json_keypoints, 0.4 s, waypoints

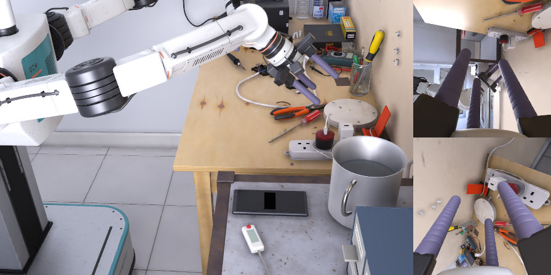R 896 -86 207, 73 4 -68, -30 -88 -37, 75. L 701 159 229, 26 -75 -61, 87 46 -19, 57. Camera 757 -1209 790, -12 83 -55, 99 11 -5
{"right": {"points": [809.0, -90.6, 288.9, 910.6, -44.4, 224.2, 882.2, -127.7, 189.3]}, "left": {"points": [670.2, 249.3, 301.7, 734.6, 176.8, 221.1, 667.5, 141.6, 236.1]}}

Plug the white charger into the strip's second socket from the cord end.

{"right": {"points": [810.3, -89.8, 288.4, 912.0, -43.4, 223.9, 883.6, -126.7, 188.9]}, "left": {"points": [670.2, 249.4, 301.7, 734.6, 177.0, 221.1, 667.5, 141.8, 236.0]}}
